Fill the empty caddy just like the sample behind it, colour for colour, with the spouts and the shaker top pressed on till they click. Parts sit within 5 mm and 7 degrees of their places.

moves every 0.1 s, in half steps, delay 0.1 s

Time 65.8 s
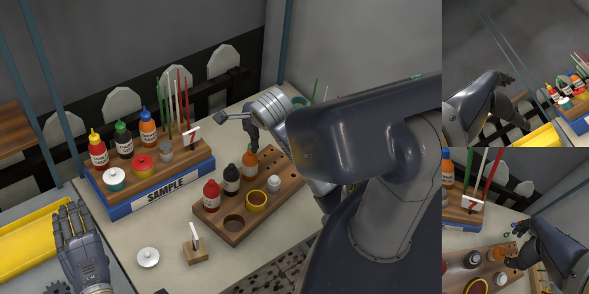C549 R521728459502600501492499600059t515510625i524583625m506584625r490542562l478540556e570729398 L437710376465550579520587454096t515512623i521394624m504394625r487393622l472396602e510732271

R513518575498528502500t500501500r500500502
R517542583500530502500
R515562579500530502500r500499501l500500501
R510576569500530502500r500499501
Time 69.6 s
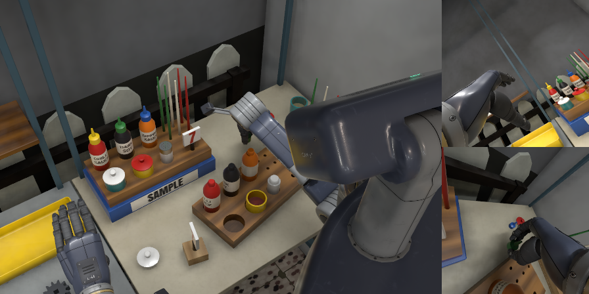C549 R517746474500600501512499599017t515530624i524562625m506562625r490540560l479540554e568728400 L437710376465550579520587454096t515512623i521394624m504394625r487393622l472396602e510732271

R459434424498466500500
R463440418500466500500
R473452412500464500500r499501499l500501498
R486466411498464500500
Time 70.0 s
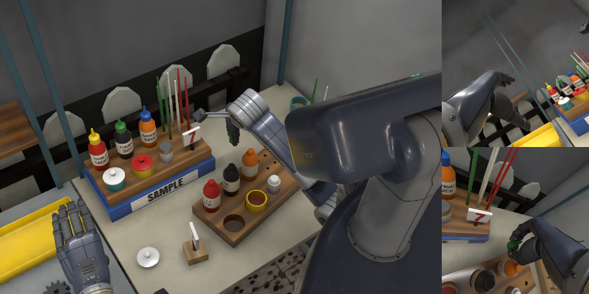C549 R508733458500600501486499599017t515530624i524562625m506562625r490541558l479541552e567728399 L437710376465550579520587454096t515512623i521394624m504394625r487393622l472396602e510732271

R499482422498466500500
R506498439498468500500r500501499e517514457
R508512463500478500500e515512457
R505520482500488500500e510510463
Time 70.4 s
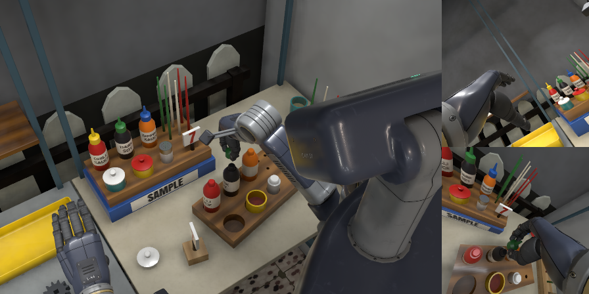C549 R508730443500600501462499593017t515530624i524562625m506562625r490542556l478541551e569731389 L437710376465550579520587454096t515512623i521394624m504394625r487393622l472396602e510732271

R504514492
hold
hold
hold
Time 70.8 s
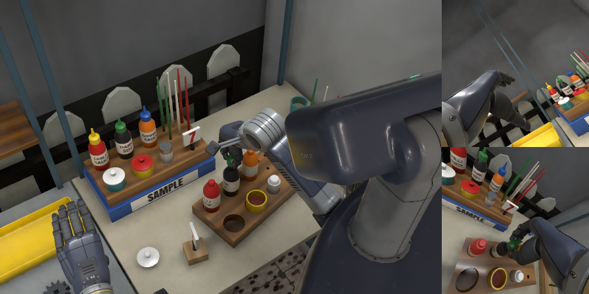C549 R508732441500600501459499591017t515530624i524562625m506562625r490542556l478541551e570732387 L437710376465550579520587454096t515512623i521394624m504394625r487393622l472396602e510732271

hold
R500506498502500502500
R500510498504500504500
R502512498
R502512498
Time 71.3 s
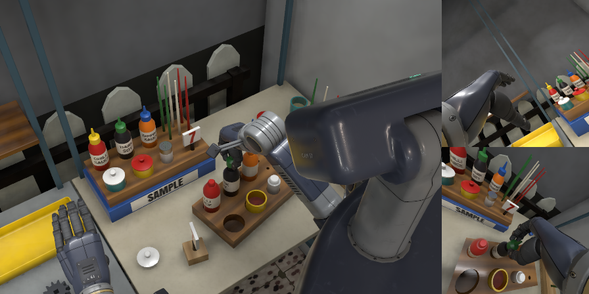C549 R508734441498600502459497591017t515530624i524562625m506562625r490542556l478541551e570733382 L437710376465550579520587454096t515512623i521394624m504394625r487393622l472396602e510732271

R500514498502500500500
R502514498
R502512500
R502510498
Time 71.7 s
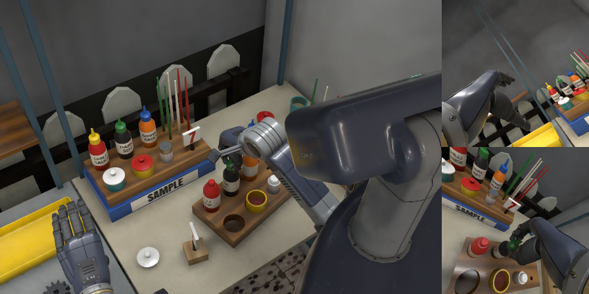C549 R508737441499600503459497591017t515530624i524562625m506562625r490542556l478541551e570733378 L437710376465550579520587454096t515512623i521394624m504394625r487393622l472396602e510732271

R500506498
R500506498
hold
R502504498
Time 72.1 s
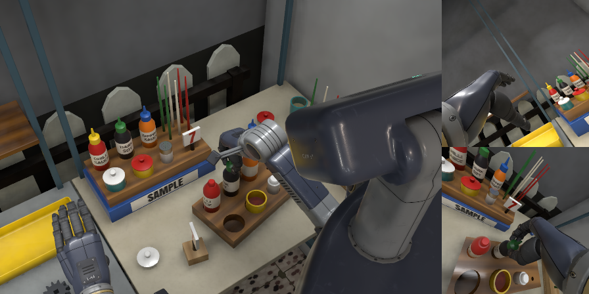C549 R508738442498600504459496591017t515530624i524562625m506562625r490542556l478541551e570733377 L437710376465550579520587454096t515512623i521394624m504394625r487393622l472396602e510732271

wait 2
Rt501509497i499494498m500495498
R502502498t500501500i500499500m500499500
R502500498t500499500i500502500m500501500
R502496498t500498500i500503500m500503500
R502480496t500497500i500504500m500504500
R502460498t500492500i500509500m500509500r500499502l500499501
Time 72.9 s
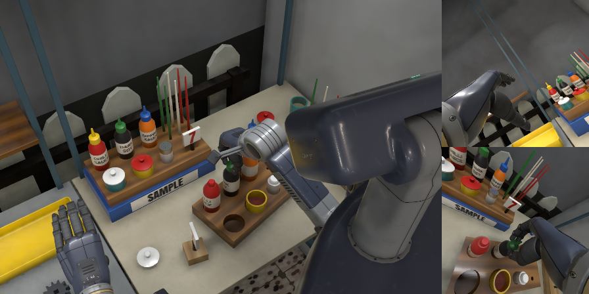C549 R508737441499600503459497591022t515527624i524564625m506565625r490542556l478541551e570733379 L437710376465550579520587454096t515512623i521394624m504394625r487393622l472396602e510732271

R502442500t500486500i500515500m500515500r500497503l501498505
R502434504t500489500m500512500r500499506l500499504
R505446514498496500500r500499504l500499503
R510466529498494500500i500502500r500500503l500500502
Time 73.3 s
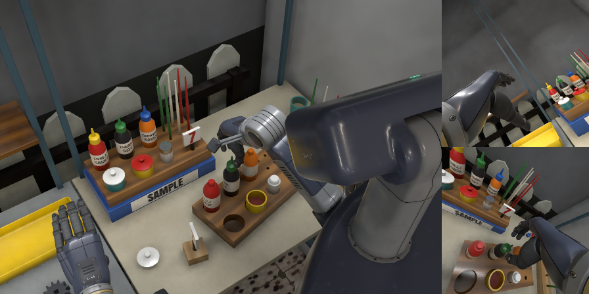C549 R508725442498600504459496591048t515515624i524579625m506579625r490540561l478540555e569730394 L437710376465550579520587454096t515512623i521394624m504394625r487393622l472396602e510732271

R515490553498492500500r500500502
R521508575500490500500r500500502l501500502e518488527
R525524589500490500500r500500502
R526536597500490500500r500500502l500500502
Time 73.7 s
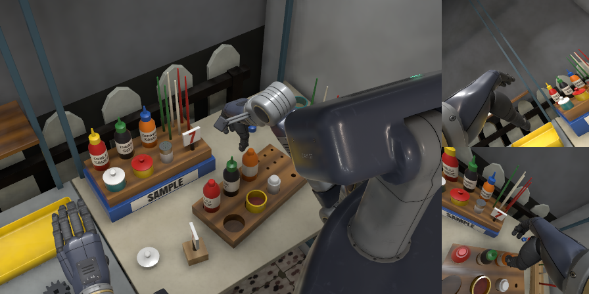C549 R511724455499600502453497588050t515514624i524579625m506579625r490540563l479539557e571727401 L437710376465550579520587454096t515512623i521394624m504394625r487393622l472396602e510732271

R526546599500490500500r500500502l500500502
R526550597500490500500r500500502
R526554593500490500500
R526556591500490500500
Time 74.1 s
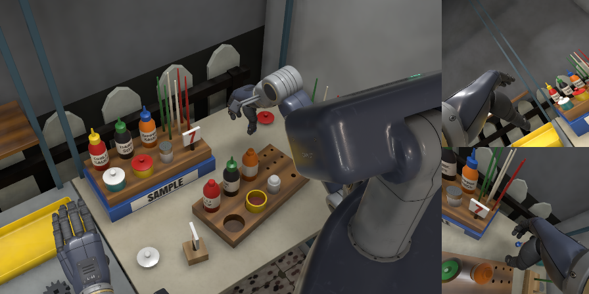C549 R517735477499600500446499584050t515514624i524579625m506579625r490540566l478539559e574725406 L437710376465550579520587454096t515512623i521394624m504394625r487393622l472396602e510732271

R526558591502490500500
R525558589502490500500e510474539
R525558579500490500500
R522554565502492500500
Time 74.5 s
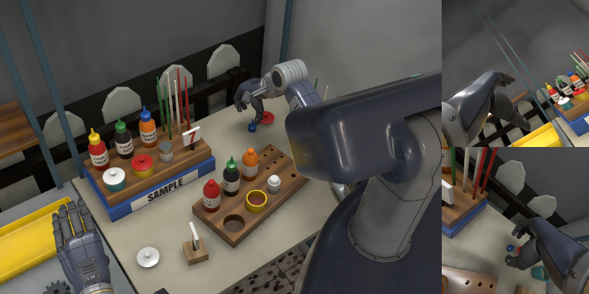C549 R522747497500600499440500580050t515514624i524579625m506579625r490540566l478539559e576719414 L437710376465550579520587454096t515512623i521394624m504394625r487393622l472396602e510732271

R512546539502496500500
R505536518
R502520504
hold
